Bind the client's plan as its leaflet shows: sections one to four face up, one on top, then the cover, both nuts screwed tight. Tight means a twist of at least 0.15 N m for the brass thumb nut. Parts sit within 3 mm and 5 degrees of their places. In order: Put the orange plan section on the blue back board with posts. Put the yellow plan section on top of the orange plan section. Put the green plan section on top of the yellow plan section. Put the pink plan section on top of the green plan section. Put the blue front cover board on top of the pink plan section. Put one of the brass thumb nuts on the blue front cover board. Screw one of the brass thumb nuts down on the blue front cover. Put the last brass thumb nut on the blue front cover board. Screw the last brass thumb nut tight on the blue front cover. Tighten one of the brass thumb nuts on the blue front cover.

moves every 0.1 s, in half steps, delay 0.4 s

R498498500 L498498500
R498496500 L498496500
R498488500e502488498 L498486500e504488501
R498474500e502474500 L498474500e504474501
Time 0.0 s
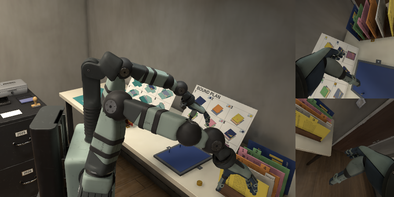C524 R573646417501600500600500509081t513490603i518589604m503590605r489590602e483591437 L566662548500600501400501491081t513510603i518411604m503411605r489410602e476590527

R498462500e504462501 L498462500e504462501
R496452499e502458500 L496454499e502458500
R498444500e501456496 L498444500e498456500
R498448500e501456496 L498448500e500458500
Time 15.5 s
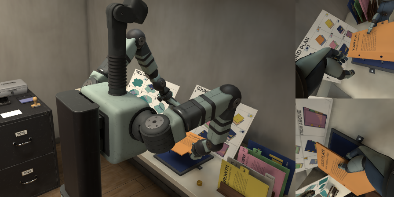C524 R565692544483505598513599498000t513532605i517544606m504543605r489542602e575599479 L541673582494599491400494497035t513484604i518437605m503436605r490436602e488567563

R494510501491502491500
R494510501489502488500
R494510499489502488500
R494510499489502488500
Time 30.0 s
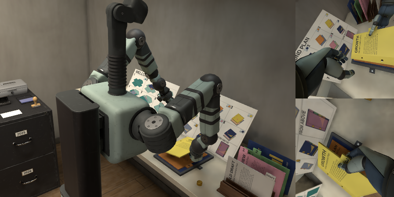C524 R565695544482519597531594488000t513532604i517544606m504543604r490541602e561594495 L541673582494599491400494497035t513484604i518437605m503436605r490436602e488567564

R498508500
R498510500
R498512500
R498514500499500496500
R496516499
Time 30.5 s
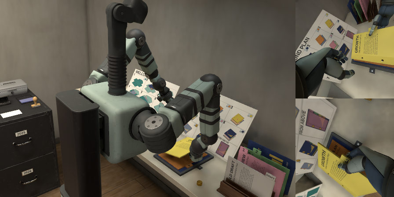C524 R565696544482519597531594488000t513532604i517544606m504543604r490541602e561595495 L541673582494599491400494497035t513484604i518437605m503436605r490436602e488567564

R496512499499500496500
R498504498
R500498498500500500500
hold
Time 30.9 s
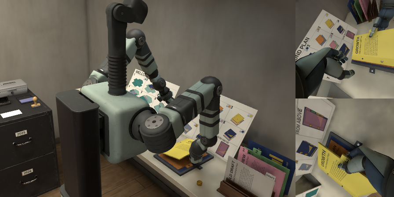C524 R565699544482520596532594487000t513532604i517544606m504543604r490541602e561598496 L541673582494599491400494497035t513484604i518437605m503436605r490436602e488567564

hold
hold
R500498498499502508500t500514495i500491497m500498499r500498499
R500498498500504518500t501500500i500499500m500499500r500499500
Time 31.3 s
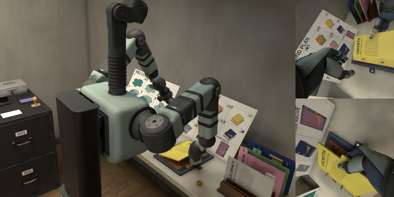C524 R564700544483520596533594486000t513532604i517544606m504543604r490541602e561598497 L541673582494599491400494497035t513484604i518437605m503436605r490436602e488567564

R500496498501504522500t500499500i500501500m500501500r500501500
R498496498501504522500
R498496498501504522500t500501499i500502499m500501499r500501499
R498496498499504522500t500500499m500501500
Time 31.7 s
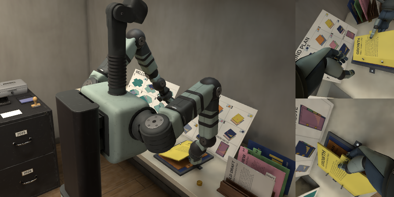C524 R564700544483520597527595485001t513531604i518544606m504544604r489542602e562598496 L541673582494599491400494497035t513484604i518437605m503436605r490436602e488567564

R498498498495502520500t500496499i500505500m500505500r500504500
R499498496490502515500t500493500i500509501m500510501r501508499
R501500496479502507500i500508500r501509499
R501504494468500498500t500498501m500505501r501509498
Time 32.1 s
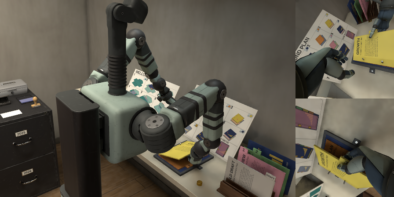C524 R565699544483517597511598485005t513529604i518546605m504546604r489546603e566599492 L541673582494599491400494497035t513484604i518437605m503436605r490436602e488567564

R503504494463500493500r501506499
R505504495461500491500r501504499e459468521
R505504495461500491500r500500501e475476509
R505506493461500491500m499499499r499497501e488484502
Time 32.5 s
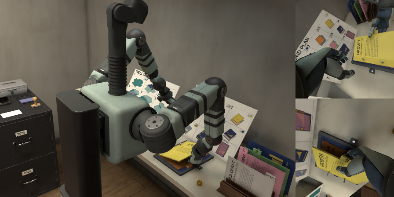C524 R565700544482529594505596471019t513523604i518554605m504555605r490556602e562594494 L541673582494599491400494497035t513484604i518437605m503436605r490436602e488566563

R507506493463500491500r499496501e492494503
R509506491463500493500e493502505
R515506482465500493500e497506506
R524502473467500491500i500499500e502506502
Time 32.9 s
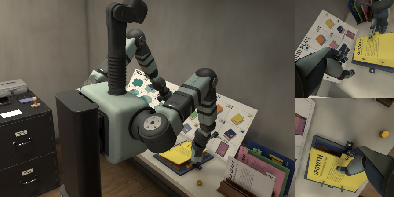C524 R566703542485555582510584446019t513524605i518555605m504555606r490558602e556588497 L541673582494599491400494497035t513484604i518437605m503436605r490436602e488567564

R535490462473496490500e498496500
R546470456481488489500
R554434457493472481500r500499499
R558402461502458474500r500499500
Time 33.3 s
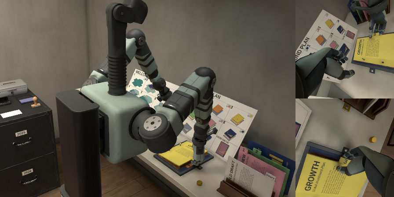C524 R569704539488575566514567427018t513524605i518555605m503555605r489556602e555588497 L541673582494599491400494497035t513484604i518437605m503436605r490436602e488566563

R557386465506452471500
R559384468508450471500
R561396468508450473500
R561410470508450473500e480452457
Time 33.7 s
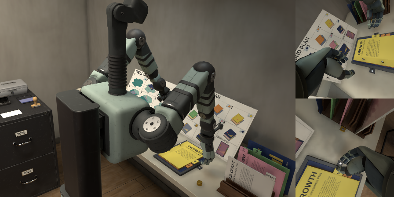C524 R580693530488581558535558426018t513524605i518554605m503555605r489555602e551578494 L541673582494599491400494497035t513484604i518437605m503436605r490436602e488566563

R561430470508450473500
R559446470508450471500
R559460468508450471500
R559474470508450471500
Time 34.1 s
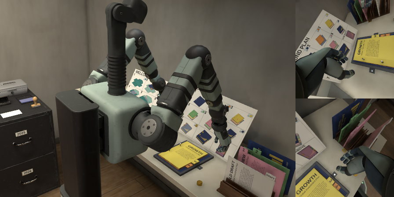C524 R592671523484581557569550448018t513524605i518554605m503555605r489555602e545563484 L541673582494599491400494497035t513484604i518437605m503436605r490436602e488567564

R557486469508450473500
R557496469508450473500
R559500470508450471500
R559500470508450471500
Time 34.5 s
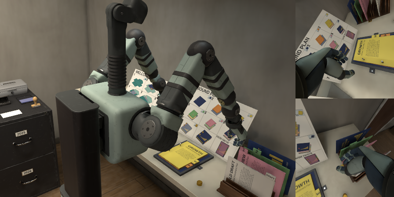C524 R605662517481582554592535480018t513524605i518554605m503555605r489555602e549560475 L541673582494599491400494497035t513484604i518437605m503436605r490436602e488567564

R559500470510450471500
R559502470510450471500
R559502470508450471500
R554508471508454473500
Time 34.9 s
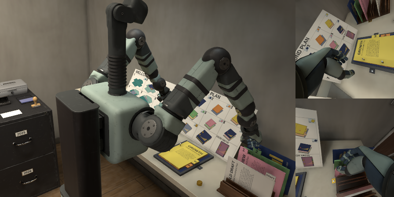C524 R617661510479583551598515515018t513524605i518554605m503555605r489555602e561565465 L541673582494599491400494497035t513484604i518437605m503436605r490436602e488567564

R541532477507464479500
R524558485504478486500
R511568493503490492500
R500560500
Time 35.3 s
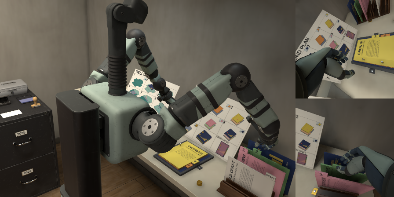C524 R629663504478585548587494549018t513524605i518554605m503555605r489555602e574575454 L541673582494599491400494497035t513484604i518437605m503436605r490436602e488567564

R496552501
R496540501500500500500
R496522499
hold
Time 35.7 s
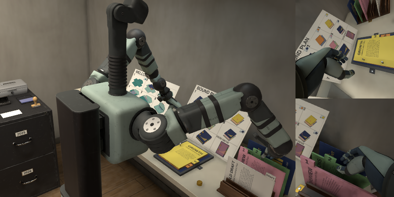C524 R633676501479586547581488558018t513524605i518554605m503555605r489555602e581589451 L541673582494599491400494497035t513484604i518437605m503436605r490436602e488567563

hold
Rt500503499i500499500m500499500r500498500
Rt500506499i500496500m500496500r500494500
R498498500t500505500i500496500
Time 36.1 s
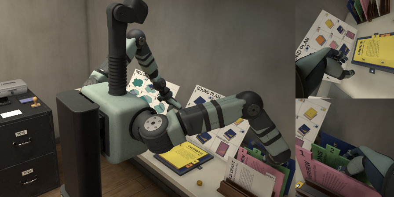C524 R633681501479586547581488558018t513524605i518554605m503555605r489555602e583593452 L541673582494599491400494497035t513484604i518437605m503436605r490436602e488567563

Ri500496500m500496500r500494500
Rt500503500i500495500m500496500r500494500
Rt500504500m500496500r500494500
Rt500504500i500495500m500496500r500495500
Rt500499500i500495500m500496500r500499499
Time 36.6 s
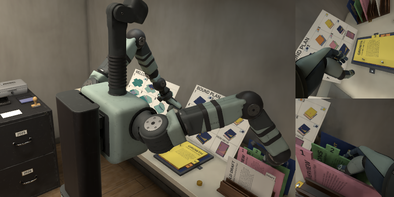C524 R633682501479586547581488558009t513529604i518550605m503551605r489549602e583593452 L541673582494599491400494497035t513484604i518437605m503436605r490436602e488567563

Ri500495500m500496501
Rt500504499i500498500m501500500r501497499
Rt501516495i499495497m501498498r501498499
Rt503527489i499489494m501496497r501497499
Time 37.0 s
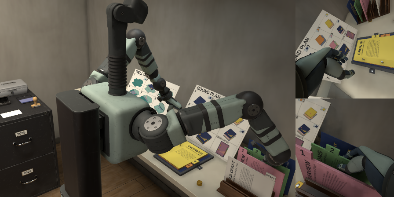C524 R633681501479586547581488558003t513530605i518545606m503546605r489545603e583593452 L541673582494599491400494497035t513484604i518437605m503436605r490436602e488567563

Rt504533483i499485491m500493496r501495498
Rt504531484i499484491
Ri498483491m500492496r501494497
hold
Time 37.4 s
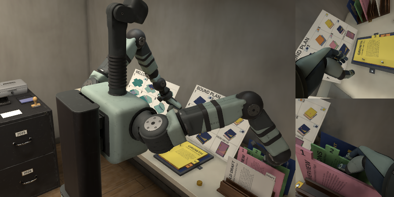C524 R633681501479586547581488558000t513531605i518544606m504545604r490545602e583593452 L541673582494599491400494497035t513484604i518437605m503436605r490436602e488567563

Ri499482491
R498496500
R498492500
R498478500
R496458499
R496426501
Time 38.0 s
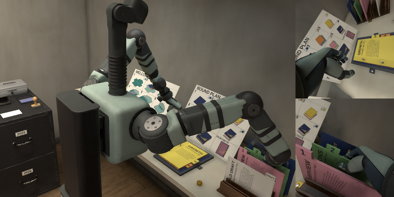C524 R633682501479586547580488558000t513533604i518544605m502545604r490545602e583593452 L541673582494599491400494497035t513484604i518437605m503436605r490436602e488567563

R496400501
R496386499e464430499
R496384499
R496384501r500498499
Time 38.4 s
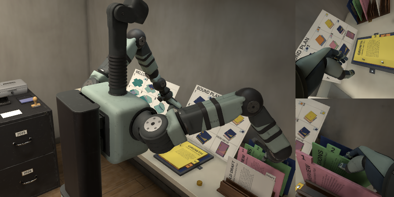C524 R633674501479585547581488558000t513533604i518544605m502545605r490545602e580587451 L541673582494599491400494497035t513484604i518437605m503436605r490436602e488567563

R494388501500500502500
R481394509500508512500
R463408519503518523500
R443438531506526533500
